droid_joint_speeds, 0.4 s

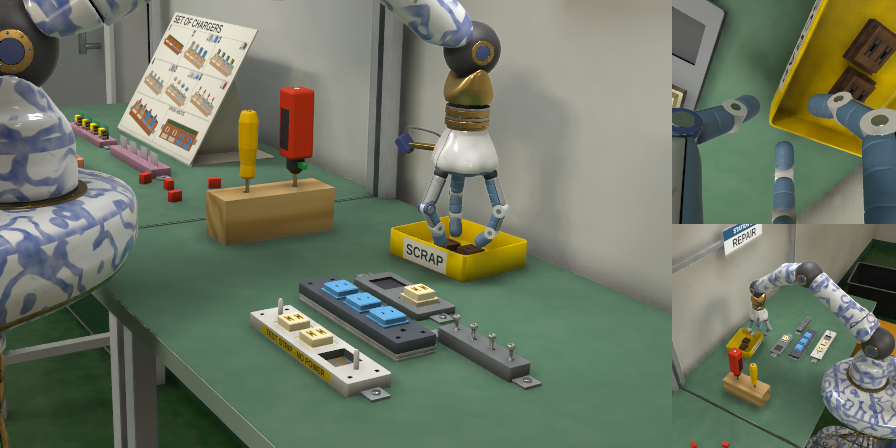R joints 35 56 -4 72 4 52 -15, 522 -345 66, 0 0 -100, 91 -42 0, 46, tips 0 -31 146, 27 15 147, -26 15 146. Torso joints 589. Base. Camera -674 -937 467, 80 53 -28, 56 -83 3

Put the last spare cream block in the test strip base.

[0.27, -0.35, 0.01, 0.74, 0.00, -0.39, -0.31, 0.68, 0.000, 0.000, 0.000, 0.000, 0.000, 0.000, 0.000, 0.000, 0.000, 0.000, 0.000, 0.000, 0.000]
